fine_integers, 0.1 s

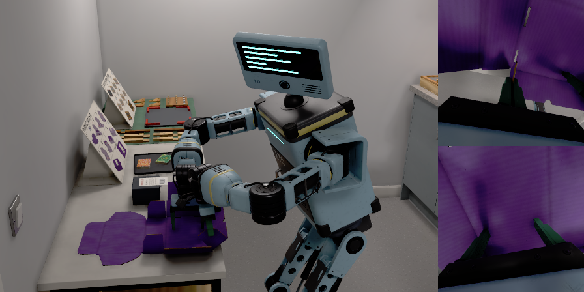R 471 -9 15, 0 0 -100, 98 -18 0, 94. L 424 153 77, -12 2 -99, -17 -99 0, 3. Base. Camera 761 1591 969, -23 -90 -37, -97 25 -1
47115,-933,1481,-24148,-20074,-40,9358,42439,15254,7738,-31107,2672,1867,263,0,0,0

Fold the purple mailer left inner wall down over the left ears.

46970,-914,294,-24140,-20026,5,9389,44644,14706,7163,-31041,2548,3176,358,6,13,4
